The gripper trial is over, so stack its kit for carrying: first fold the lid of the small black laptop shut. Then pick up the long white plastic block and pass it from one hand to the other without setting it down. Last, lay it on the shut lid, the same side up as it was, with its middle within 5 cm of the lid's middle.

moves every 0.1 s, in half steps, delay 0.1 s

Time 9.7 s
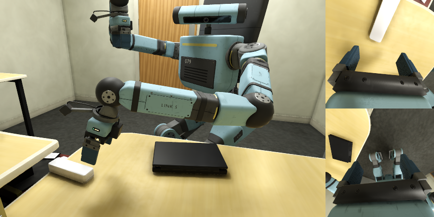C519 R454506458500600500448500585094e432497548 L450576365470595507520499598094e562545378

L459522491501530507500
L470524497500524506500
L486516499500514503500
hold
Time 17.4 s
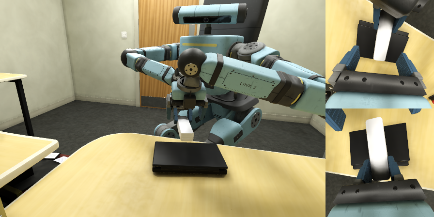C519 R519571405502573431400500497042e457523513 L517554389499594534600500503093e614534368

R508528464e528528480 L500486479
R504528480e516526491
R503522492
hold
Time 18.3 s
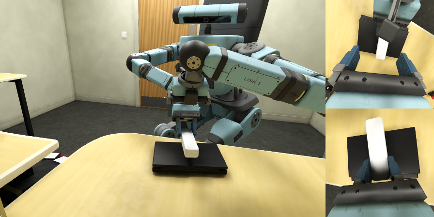C519 R521578398502572431400500497042e462528510 L517551385499594534600500503093e614534368

R500530500
R500530500
R501522501
R501516501
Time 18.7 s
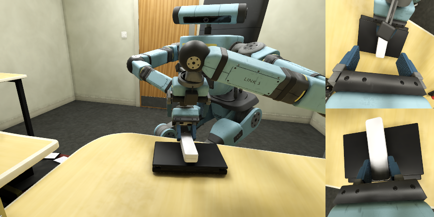C519 R521583398502572431400500497042e463531510 L517551385499594534600500503093e614534368

R500512500
R500506500
hold
hold
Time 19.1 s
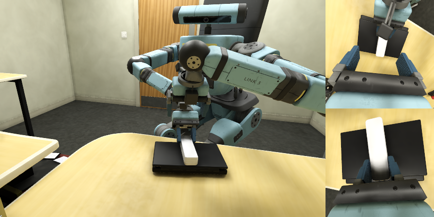C519 R521585398502572431400500497042e463532510 L517551385499594534600500503093e614534368

R500500500
hold
hold
hold
R500500500500500500517
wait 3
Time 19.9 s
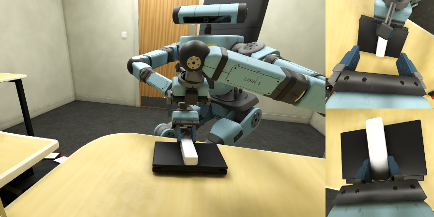C519 R521585398502572431400500497043e463532510 L517551385499594534600500503093e614534368

hold
hold
R500500500500500500535
R500502503
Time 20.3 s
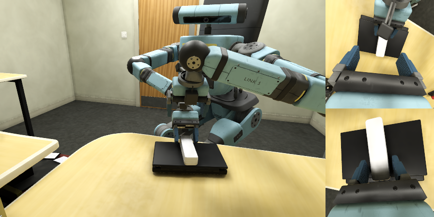C519 R521585398502572431400500497059e463532510 L517551385499594534600500503093e614534368

R500496508
R499478520
R499458528
R498436537
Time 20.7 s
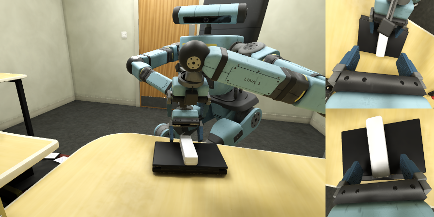C519 R521582401502572431400500497094e460529512 L517551385499594534600500503093e614534368

R499426538
R500428533
R500440524
R500454518
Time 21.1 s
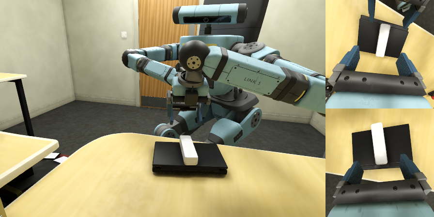C519 R521566409502572431400500497094e454519516 L517551385499594534600500503093e614534368

R499470514
R498486507
hold
R501500499
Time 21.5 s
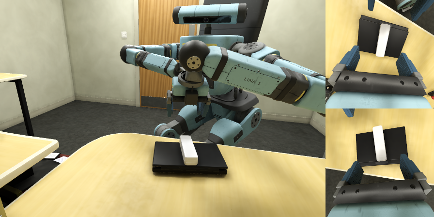C519 R521561411502572431400500497094e453516517 L517551385499594534600500503093e614534368

hold
hold
hold
hold
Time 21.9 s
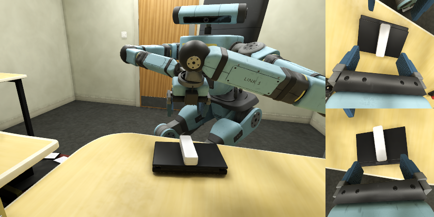C519 R521561411502572431400500497094e453516517 L517551385499594534600500503093e614534368

hold
hold
hold
hold
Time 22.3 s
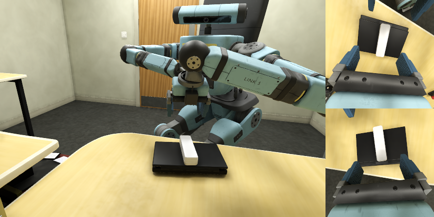C519 R521561411502572431400500497094e453516517 L517551385499594534600500503093e614534368

done
